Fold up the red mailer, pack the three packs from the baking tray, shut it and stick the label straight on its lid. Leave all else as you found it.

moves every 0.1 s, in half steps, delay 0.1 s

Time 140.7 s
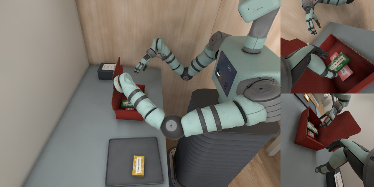C542 R504649476466594502437479425065t513500604i518578605m503578605e585660486 L490655416499600500494500400058t513495605i518425606m503425606e536622341

L501496381
L502500382500496497500
L504500392500490497500
L508502403500478500500t500501499i500499499m500499500e539514428
L514506418500462500500
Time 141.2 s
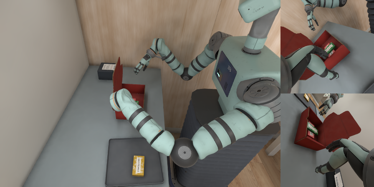C542 R504649476466594502437479425065t513500604i518578605m503578605e585660486 L490654386500600500498500400060t513497605i518424606m503424605e542623317

L518508429498452499500t500501500i500499500
L518510434498446499500m500499500
L517510439501442498500
L519510440501442498500
L519510440500442500500
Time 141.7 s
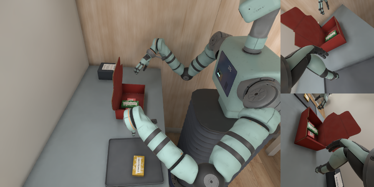C542 R504649475466594502437479425065t513500604i518578605m503578605e586660486 L494656366500600500543500410063t513499605i518423606m503423605e557626298

L519510440498444499500e552504460
L519510440498444499500e549506466
L519510440500442500500
L519510440500442500500
L520510441500442500500
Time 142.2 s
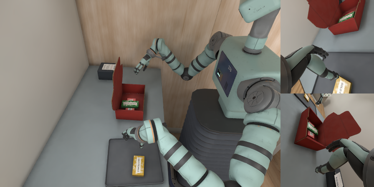C542 R504649475466594502437479425065t513500604i518578605m503578605e585660486 L499660349500600500584500445063t513498605i518423606m503423605e571627286

L520510441500442500500
L519510440497442500500
L514506455497456500500
L507502480498478499500
L503498497
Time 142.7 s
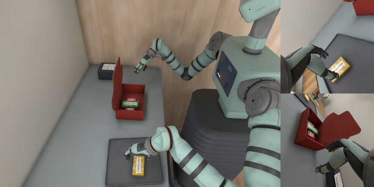C542 R504649475466594502437479425065t513500604i518578605m503578605e585660486 L504663334500600500600500493063t513498605i518423606m503423605e581626281

hold
hold
hold
L503530500
L503562500
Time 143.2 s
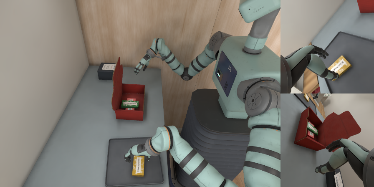C542 R504649475466594502437479425065t513500604i518578605m503578605e585660486 L504663333500600500600500496063t513498605i518423606m503423605e581626281

L501564498
L502546501
L503524503
hold
L503500500
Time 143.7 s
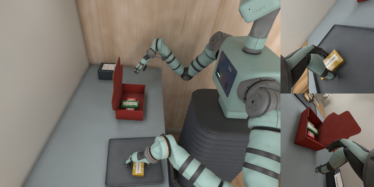C542 R504649475466594503437479425065t513500604i518578605m503578605e585660486 L504676333500600500600500496063t513498605i518423606m503423605e584633284

Lt500498500i500502500m500503501
Lt500496500i500504500m500505501
hold
Lt500496500i500504500m500505500
Lt500496500i500504500m500505500
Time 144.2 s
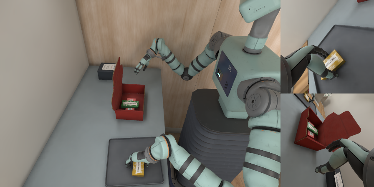C542 R504649476466594502437479425065t513500604i518578605m503578605e585660486 L504676333500600500600500496057t513495605i518426606m503424605e584633284

Lt500496500i500504500m500505500
Li500504500m500505500
Lt500496500i500504500m500505500
Lt500496500i500504500m500505500
Li500505500m500505500
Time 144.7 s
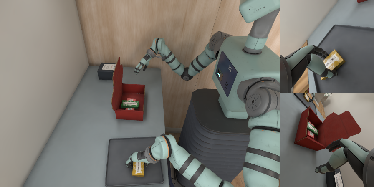C542 R504649476466594502437479425065t513500604i518578605m503578605e585660486 L504676333500600500600500496049t513492605i518429605m503430605e584633284

L503500500500500500500t500496500m500505500
Lt500501500i500505500m500500501
Li500505500m500499500
Li500502500
Lt500488499i500506499m500504499
Lt501475496i500513498m500508499
Lt502467492i500520496m500511498
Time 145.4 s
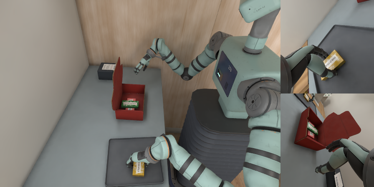C542 R504649475466594502437479425065t513500604i518578605m503578605e585660486 L504676333500600500600500496046t513491605i518433605m503432605e584633284

hold
Lt503468491i499521495m500513497
hold
L500498500
L500480500
L503456500
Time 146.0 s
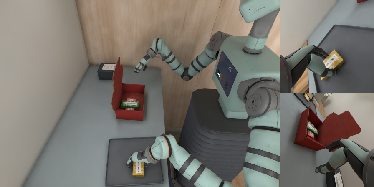C542 R504649476466594502437479425065t513500604i518578605m503578605e585660486 L504676333500600500600500496042t513489605i517434605m503434605e584633284

L503432500
L502422501
L502446501
L503480500
hold
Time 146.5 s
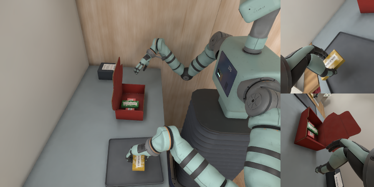C542 R504649475466594503437479425065t513500604i518578605m503578605e585660486 L504662333500600500600500496042t514488605i517434605m503434605e581626281

L502496501
L499494510
L487488547
L477480587t501468491e430532556
L470474608500502500500
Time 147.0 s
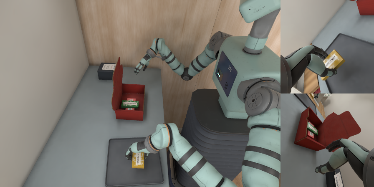C542 R505649475466594503437479425065t513500604i518578605m503578605e585660486 L502661337500600500600500496042t514488605i517434605m503434605e577627283

L469474612
L470474611
L471474609502502501500
L474476609
L480480608
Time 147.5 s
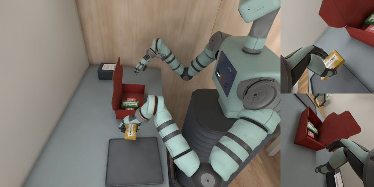C542 R504649476466594503437479425065t513500604i518578605m503578605e585660486 L493655367501600500600499495042t513488605i517434605m503434605e555632305

L489484610
L497490612
L502494613
L505496613
L504498610
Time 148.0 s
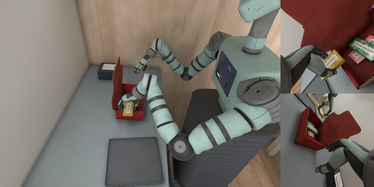C542 R504649476466594503437479425065t513500604i518578605m503578605e585660486 L490652398501600500600499494042t513488605i517434605m503434605e542631332

L505504603
L504520579
L502538554
L502552525
L503560505
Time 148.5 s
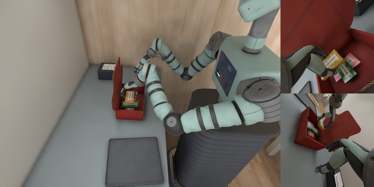C542 R504649476466594502437479425065t513500604i518578605m503578605e585660486 L490657423500600499600500494042t513488605i517434605m503434605e540629353

L503556497
L503544497t500476495i500516497m501510498
L503522497t500492499i500506499m500503499
L503506497t500501500i500499500m500499500
Lt500501500i500498500
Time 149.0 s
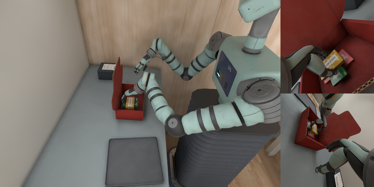C542 R504649476466594502437479425065t513500604i518578605m503578605e585660486 L490670424500600500600500494042t513489605i517434605m503434605e543633354

Lt500501500i500498500m500498500
Lt500502500i500498500m500497500
Lt500506499i500494500m500494500
Lt500509499i500489500m500489500
Li501489500m501489500
Lt500506500i501491499m501490500
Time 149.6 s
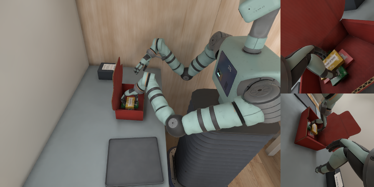C542 R504649476466594502437479425065t513500604i518578605m503578605e585660486 L490670424500600500600500494055t513495604i517428605m503428605e543633354

Li501498500
Lt500497501i500501501m500500501
Lt500491501i500506501m500504501
Lt501484500i499510500m500507500
R499490494499502502500t500503500i500496500m500497500 L501492498t501477499i499514500m500509500e494490498
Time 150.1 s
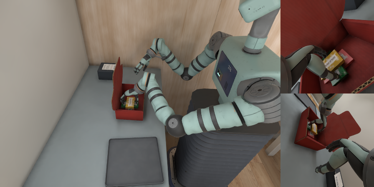C542 R504649476466594502437479425065t513500604i518578605m503578605e585660486 L490670424500600500600500494064t513498604i518422606m504421605e543633354

R493454481490514502500t500509500i500491500m500492500e476492491 L501454496497504500500t501479498i500512500m500509500
R484416466483528502500t500513500i500488500m500488500e452482489 L504414493497508503500t501481496i500513499m500510499
R481398458480534502500t500504500i500497500m500499499e440472491 L507418485494520508500t502474492i500521496m500512498
R482394456479536503500t500508500i500495500m500498500e435466490 L508444478488534511500
R481396458479536503500t500502500m500496500e432460485 L512472471484544516500t502471491i499523495m500513497
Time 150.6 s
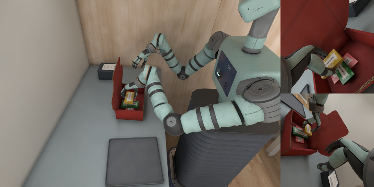C542 R501635470465594498426471440046t513510605i518568605m503569605e577656484 L491657423497600497599503486042t513485604i518430606m504430605e539629351

R476400457480536502500i500498500m500498500e427452478 L514492467482552519500i499521496m500512498
R467412449483538499500t500505500i500495500m500496500e424446466 L514498465481556520500
R453428440487540494500t500504500m500496500e424442450 L514500465481556520500t502472491i500520496
R437444432491544489500t500504500i500495500m500495500e428432453 L514500465481556520500t502473493i500518497m500510499
R428460427493544486500t500501500i500499500m500499500e434426458 L514500465481556520500t502475493i500517497
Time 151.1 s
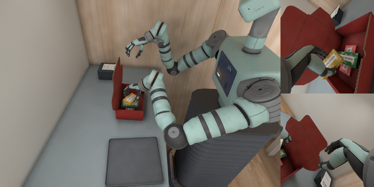C542 R492610457465594495409465475037t513515605i518563605m503566605e557643476 L493654415475596487579513440042t513486604i517431605m503431605e538625334

R428478421497538487500t500505499i500497499m500499499e446428468 L514500465480556517500t501476494m500509498
R433492424499530492500t500501500i500499500m500498500e458436475 L514500465479556519500t501477494i500516497
R462498455500516497500t500502500i500498500m500498500e476462488 L514500465481556520500t501478495i500515498m501508498
R490498487t500506499i500496500m500497500 L514502465482554519500t501479495i500514498
R502498501499500502500t500499500i500501500m500499500 L514506467482552519500
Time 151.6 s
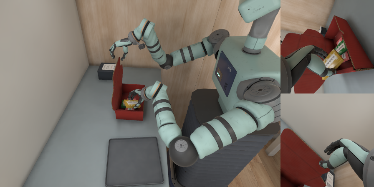C542 R475605439475597502403475505031t513518604i518560605m503562605e544625467 L496655405450586489535509407042t513486604i518432605m503431605e540618316

L512512471484546516500
L507510482491528508500t501477495i499515498
L501504493497510503500t501475494i499517498m500509498
Lm500510498
Lt502475493i500517497
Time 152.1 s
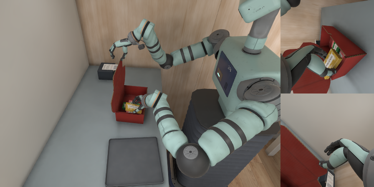C542 R475605439474597502403474506031t513518604i518561605m503561605e544626468 L497656399439579499503501400042t513486604i517431605m504431605e543612307

L502498501t502472492i500519497m500511498
L501494511t502471491i500521496m500512497
L500492521t502470491
L498490527500502497500
L496492533499504492500
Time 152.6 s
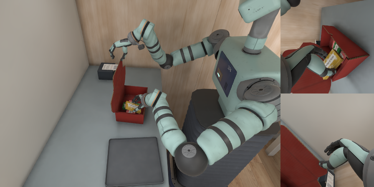C542 R474605439475597502403474506031t513518604i518561605m503561605e544626468 L497656402439579499503501400042t513486604i517432605m504431605e542612309

L492500540498510477500
L488504545500514466500
L484504547501516462500
L484510547500516463500
L489528538501510474500
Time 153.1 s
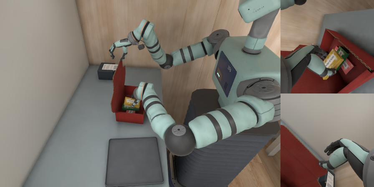C542 R474605439475597502403474506031t513518604i518561605m503561605e544626468 L494658413459591503493500400042t513486604i517432605m504431605e534604321

L497544526502504486500
L503544513
L504534501t502476494i500515497m500508498
L504516498t500492499i500505500m500503500
Lt500501500i500499500m500499500
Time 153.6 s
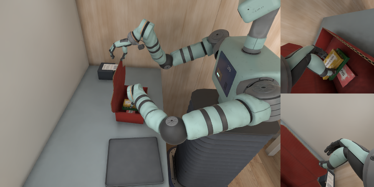C542 R474605439475597502403474506031t513518604i518561605m503561605e544626468 L493668419471596505488502401042t513486604i518432605m504431605e533610330

Lt500501500i500499500m500499500
Lt500501500i500498500m500498500
Lt500502500i500498500m500498500
Lt500506500i500494500m500495500
Lt500512500i500490500m500490500
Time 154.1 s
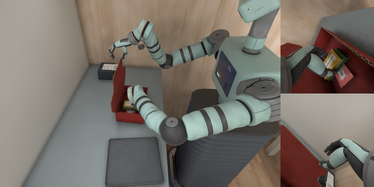C542 R474605439475597502403474506031t513518604i518561605m503561605e544626468 L493669419471596505488502401047t513489605i518429605m504429605e533611330

L503498500500502500500t500510500i500493500m500493500
Lt500506500i500498500m500497500
L502496501500500500500t500501500m500501500
hold
L503498500i500501500
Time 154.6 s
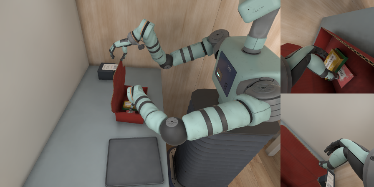C542 R474605439475597502403474506031t513518604i518561605m503561605e544626468 L493669419471596505488502401065t513500605i518422605m503422605e533611331

hold
hold
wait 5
L503492500
L504474498
L504454498
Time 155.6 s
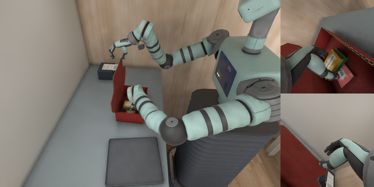C542 R474605439475597502403474506031t513518604i518561605m503561605e544626468 L493668419471596505488502401064t513499605i518422605m503422605e533611331

L504446498
L506446490500498503500
L513462456500494518500
L521478419499490536500
L525484404501488543500
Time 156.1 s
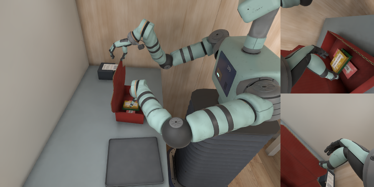C542 R474606439475597502403475506031t513518604i518561605m503561605e544626468 L494656412462592504491501400064t513499605i518422605m503422605e533603323

L523486413504490539500t500498500i500502500m500503500
L516492440501492527500t500493500i500508500m500508500
L508498468498496514500t500489500i500512500m500512500
R503498500500502500500 L503504490499498507500t500489500i500511500m500512500
R507498495498504499500 L502506501t500490500i500505500m500505500
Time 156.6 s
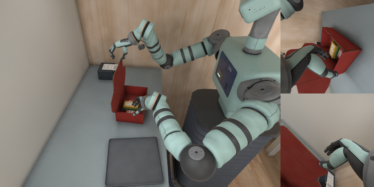C542 R475605438475597502403474506031t513518604i518561605m503561605e544626468 L498654395439579502498500400048t513492605i518431605m504431605e543606303

R511496491498504499500 L502506501t500497500i500505500m500504500
R512496489500504500500e497496503 L503504500t500497500i500503500
R510496488500504500500e497492510 L503504500
R508496494500504500500e498494506 L504504501t500491498i500506499m500504499
R505498497e500496503 Lt500498500i500502500m500501500
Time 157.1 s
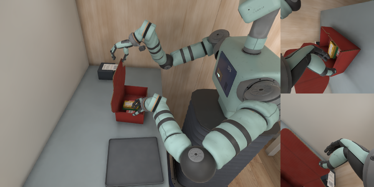C542 R476605435475597503404475510031t513518604i518561605m503561605e543625466 L497656395438579501498500400035t513485605i518437605m504437605e544608303

Li500499500
Lt499503500
hold
Lt500501500
hold
R504496501
hold
R503496503
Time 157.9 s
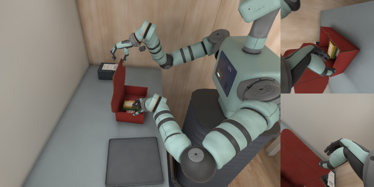C542 R477605435475597503404475510031t513518604i518561605m503561605e543625466 L498657395438579501498500400033t513484605i518437605m504438605e544608303

R503496503
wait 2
Le506524502
Le519562503
L502496501e529588509
Le536598519
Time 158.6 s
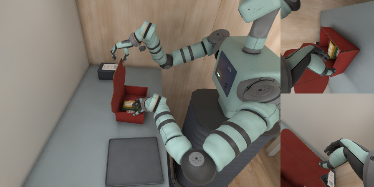C542 R477605435475597503404475510031t513518604i518561605m503561605e543625466 L498657395439579501498500400033t513484605i518437605m504438605e546614303

L502498501e542602530
Le547602544
Le549600557
Le552596572
Le553588586
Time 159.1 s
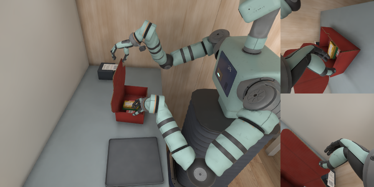C542 R477605435475597503404475510031t513518604i518561605m503561605e543625466 L497657395439579502498501400033t513484605i518437605m504438605e558641312

L502496501e554576600
Le553562612
Le543542601
L503498503e521518559
hold
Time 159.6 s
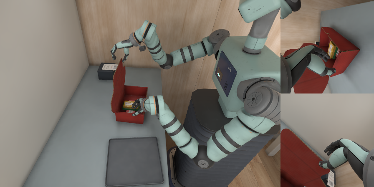C542 R477605435475597503404475510031t513518604i518561605m503561605e543625466 L497657395439579502498501400033t513484605i518437605m504438605e572660337

hold
hold
R504514498501500506500t500501500i500499500m500499500 L497518500t500498500i500502500m500502500e499498486
R506532499501502508500t500504500i500496500m500495500 L492540501500502500500t500495500i500505500m500505500e499496470
R506540499501502508500 L487548500t500495500i500505500m500505500e497494466
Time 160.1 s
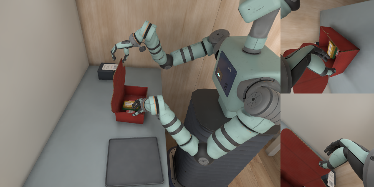C542 R477607435474596503404474510031t513518604i518561605m503561605e544626468 L497659395439579501498500400033t513484605i518438605m504438605e573660338

R506538499501502508500t500504500i500496500m500495500 L487544500500502500500t500495500i500505500m500505500e494494469
R506522499t500504500i500496500m500495500 L493526499t500496500i500505500m500505500e495496481
Ri500496500m500495500 Lt500496500i500505500m500505500
Rt500504500i500496500m500495500 Lt500496500i500505500m500505500
R503496500t500504500i500496500m500495500 Lt500496500i500505500m500506500
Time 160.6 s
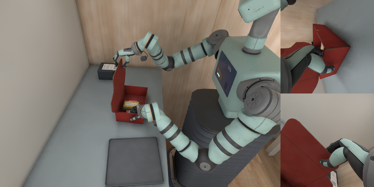C542 R477615435469595504406468511018t513523604i518555605m503553605e547632472 L494668395439579502497500400018t513477605i518445605m504446605e573659332

Ri500496500m500495500 Lt500495500i500505500m500506500
Rt499504500i500496500m500495500 Lt500495500i500506500m500506500
Rt499504500i500496500m500495500 Lt500495500i500506500m500501500
Rt500504500i500496500m500495500 Lt499500500i500506500m500500499
Rt500504500i500496500m500496500 Lt500493498i500504498m500504498
